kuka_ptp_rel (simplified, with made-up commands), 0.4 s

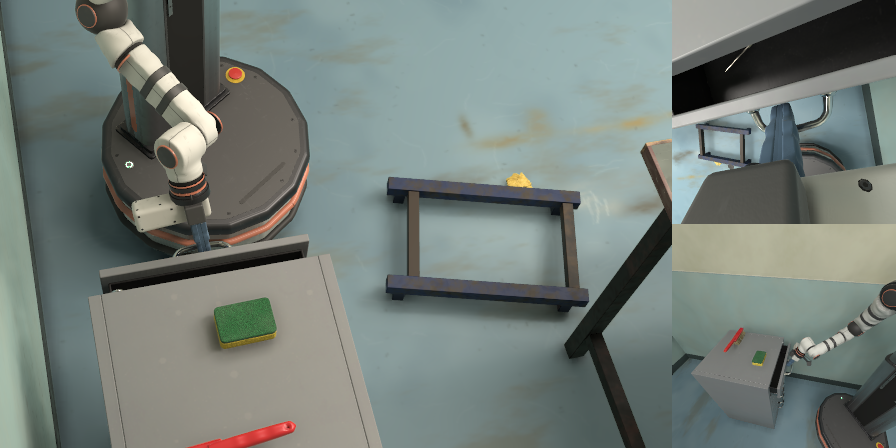R joints -15 25 88 10 -47 42, 374 -392 88, 45 -20 -87, -55 -83 -9, 0. Torso joints 806. Camera 1008 -1023 1834, -25 42 -87, 75 65 10

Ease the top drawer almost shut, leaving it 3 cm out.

PTP_REL {A1 4.66, A2 0.42, A3 -5.05, A4 1.43, A5 1.20, A6 -2.51}
